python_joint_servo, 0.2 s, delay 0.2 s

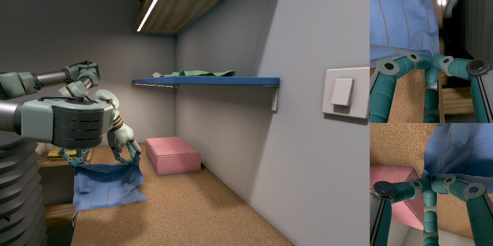R joints 82 18 -86 106 -148 94 101, 532 29 105, 38 24 -89, -74 66 -14, 1, tips 0 -10 143, 6 5 143, -7 2 143. L joints 105 27 -110 134 -114 68 -69, 342 39 109, 2 -24 -97, -92 -38 8, 3, tips 0 10 144, 7 -5 143, -8 -5 143. Torso joints 309. Base. Camera 458 -805 385, 31 94 -17, 95 -31 1
right.servo_j([1.426, 0.321, -1.497, 1.852, -2.580, 1.637, 1.757])
right.gripper.move(0.001)
right.move_thumb(0.000, -0.010, 0.143)
right.move_index(0.006, 0.005, 0.143)
right.move_middle(-0.007, 0.002, 0.143)
left.servo_j([1.827, 0.475, -1.926, 2.341, -1.990, 1.190, -1.198])
left.gripper.move(0.003)
left.move_thumb(0.000, 0.010, 0.144)
left.move_index(0.007, -0.005, 0.143)
left.move_middle(-0.008, -0.005, 0.143)
torso.move(0.309)
base.move(0.000, 0.000, 0.000)

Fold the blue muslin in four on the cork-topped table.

right.servo_j([1.379, 0.242, -1.522, 1.780, -2.632, 1.612, 1.784])
right.gripper.move(0.008)
right.move_thumb(0.000, 0.006, 0.134)
right.move_index(-0.013, -0.008, 0.127)
right.move_middle(0.014, -0.008, 0.127)
left.servo_j([1.780, 0.557, -1.999, 2.367, -2.078, 1.163, -1.225])
left.gripper.move(0.009)
left.move_thumb(0.000, -0.007, 0.133)
left.move_index(-0.013, 0.008, 0.127)
left.move_middle(0.013, 0.007, 0.127)
